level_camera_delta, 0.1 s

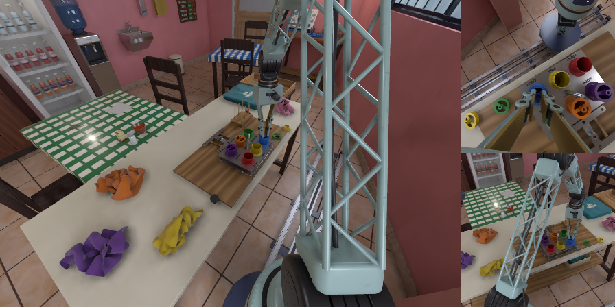R 181 576 751, 5 99 -16, -96 0 -27, 14. Base. Head -22 44. Camera 700, 0 70 71, 100 0 0

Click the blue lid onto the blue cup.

R501501495510500503486 B500500500 E501500
